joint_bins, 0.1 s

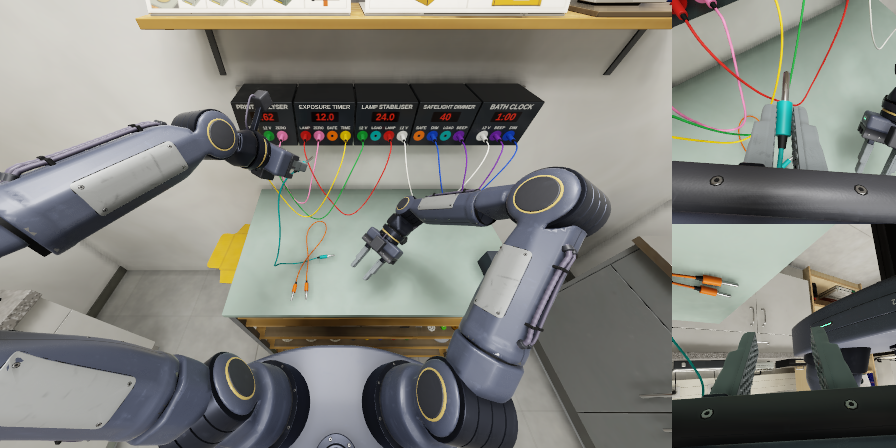R joints 11 43 13 100 15 69 50, 373 -74 144, -48 62 -62, -79 -61 1, 43. L joints 33 4 55 100 -7 38 -20, 496 88 424, 60 -47 -65, -62 -78 -1, 12. Torso joints 570. Base. Head 0 50. Camera 50 0 740, 64 0 -77, 0 -100 0

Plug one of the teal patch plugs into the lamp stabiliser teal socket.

128 128 128 128 128 128 128 100 120 126 127 120 113 134 153 0 128 128 128 128 128 128
